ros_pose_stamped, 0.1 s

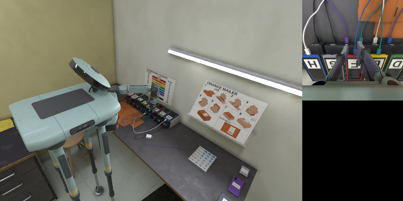R 731 33 894, 0 0 -100, 0 100 0, 23. Base. Camera -204 -777 1808, 63 56 -55, 70 -71 8
pose: {position: {x: 0.7312, y: 0.0330, z: 0.8937}, orientation: {x: 0.002, y: 1.000, z: 0.001, w: 0.001}}
gripper: {position: 0.0226}
base: {forward: 0.0000, left: 0.0000, turn_left: 0.000}

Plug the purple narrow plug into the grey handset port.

pose: {position: {x: 0.7172, y: -0.0057, z: 0.8957}, orientation: {x: 0.037, y: 0.999, z: 0.001, w: 0.001}}
